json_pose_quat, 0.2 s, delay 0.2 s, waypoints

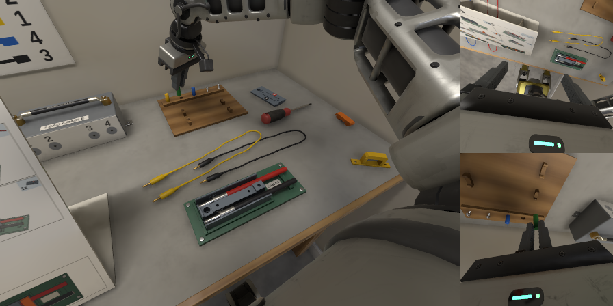R 630 -176 103, 37 17 -91, -42 91 0, 10. L 335 70 394, 0 0 -100, 0 -100 0, 110. Base. Head -30 47. Camera 109 -40 374, 59 -34 -73, -50 -86 0
{"right": {"position": [0.630, -0.176, 0.103], "rotation": [0.205, -0.212, 0.955, 0.044], "gripper": 0.010}, "left": {"position": [0.335, 0.070, 0.394], "rotation": [0.001, 1.000, 0.001, 0.000], "gripper": 0.110}, "base": [0.000, 0.000, 0.000], "head": [-0.528, 0.822]}

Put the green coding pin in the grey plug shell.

{"right": {"position": [0.551, -0.152, 0.103], "rotation": [0.182, -0.489, 0.847, 0.105], "gripper": 0.000}, "head": [-0.523, 0.807]}
